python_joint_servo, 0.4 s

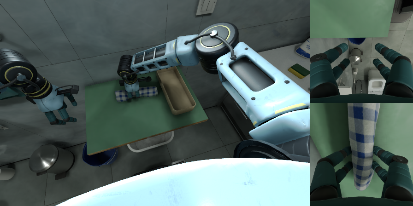R joints 90 6 -121 71 -92 57 74, 547 -21 887, 20 -2 -98, -97 10 -20, 36, tips 19 -24 131, 19 28 132, -19 28 132, -19 -25 131. L joints 99 62 -103 119 -89 84 -124, 418 230 1022, 0 0 -100, -100 0 0, 52, tips 19 34 131, 19 -34 131, -19 -34 131, -19 34 131. Torso joints 771. Base. Camera 121 -17 1456, 50 -14 -86, -27 -96 0
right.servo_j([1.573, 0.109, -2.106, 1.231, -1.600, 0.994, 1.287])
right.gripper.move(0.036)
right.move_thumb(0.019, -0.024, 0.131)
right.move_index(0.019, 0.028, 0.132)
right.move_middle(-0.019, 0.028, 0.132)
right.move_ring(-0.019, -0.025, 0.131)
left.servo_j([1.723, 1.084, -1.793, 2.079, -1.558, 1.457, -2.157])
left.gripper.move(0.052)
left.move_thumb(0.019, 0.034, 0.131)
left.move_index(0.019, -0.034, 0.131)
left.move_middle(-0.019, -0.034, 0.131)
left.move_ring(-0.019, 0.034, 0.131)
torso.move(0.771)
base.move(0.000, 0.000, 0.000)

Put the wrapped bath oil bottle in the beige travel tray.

right.servo_j([1.678, 0.183, -2.054, 1.326, -1.523, 1.109, 1.552])
right.gripper.move(0.022)
right.move_thumb(0.019, 0.004, 0.120)
right.move_index(0.019, -0.014, 0.112)
right.move_middle(-0.019, -0.013, 0.112)
right.move_ring(-0.019, 0.013, 0.113)
left.servo_j([1.723, 1.083, -1.793, 2.080, -1.558, 1.457, -2.156])
